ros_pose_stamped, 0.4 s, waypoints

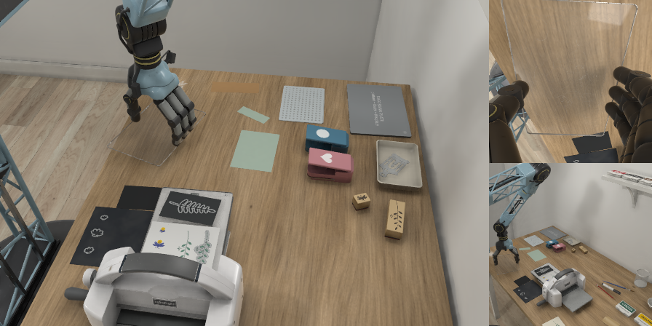R 379 216 818, -1 0 -100, 95 -32 -1, 119, tips 0 -74 177, 30 68 179, 0 68 179, -30 69 179. Camera 735 -637 1557, -12 70 -70, 99 15 -1
pose: {position: {x: 0.3794, y: 0.2158, z: 0.8183}, orientation: {x: -0.811, y: -0.585, z: 0.003, w: 0.004}}
gripper: {position: 0.1188}
thumb: {thumb_x: 0.0000, thumb_y: -0.0737, thumb_z: 0.1768}
index: {index_x: 0.0303, index_y: 0.0682, index_z: 0.1786}
middle: {middle_x: 0.0000, middle_y: 0.0684, middle_z: 0.1787}
ring: {ring_x: -0.0303, ring_y: 0.0686, ring_z: 0.1787}

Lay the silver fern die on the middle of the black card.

pose: {position: {x: 0.4020, y: 0.1828, z: 0.8717}, orientation: {x: -0.794, y: -0.607, z: 0.003, w: 0.003}}
gripper: {position: 0.1040}
thumb: {thumb_x: 0.0000, thumb_y: -0.0492, thumb_z: 0.1781}
index: {index_x: 0.0303, index_y: 0.0553, index_z: 0.1797}
middle: {middle_x: 0.0000, middle_y: 0.0565, middle_z: 0.1798}
ring: {ring_x: -0.0303, ring_y: 0.0566, ring_z: 0.1799}
